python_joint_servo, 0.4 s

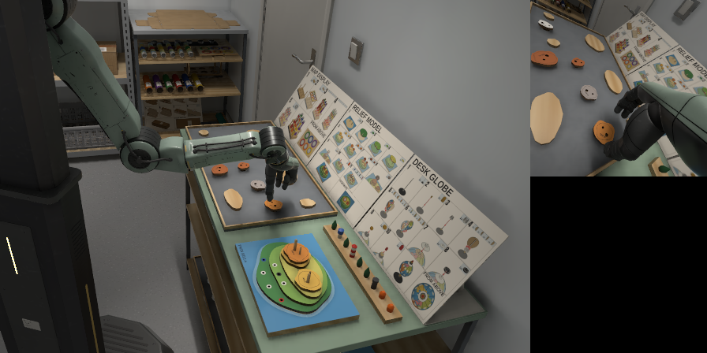R joints 72 21 81 30 -81 -56, 366 -508 89, -1 0 -100, 97 -25 -1, 64, tips 19 14 149, 31 97 150, 8 98 150, -13 48 79. Torso joints 740. Base. Camera -837 -657 904, 83 13 -54, 21 -97 8
arm.servo_j([1.252, 0.366, 1.405, 0.532, -1.415, -0.984])
arm.gripper.move(0.064)
arm.move_thumb(0.019, 0.014, 0.149)
arm.move_index(0.031, 0.097, 0.150)
arm.move_middle(0.008, 0.098, 0.150)
arm.move_ring(-0.013, 0.048, 0.079)
torso.move(0.740)
base.move(0.000, 0.000, 0.000)

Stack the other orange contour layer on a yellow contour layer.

arm.servo_j([1.252, 0.363, 1.311, 0.542, -1.332, -1.035])
arm.gripper.move(0.063)
arm.move_thumb(0.019, 0.015, 0.149)
arm.move_ring(-0.013, 0.049, 0.079)
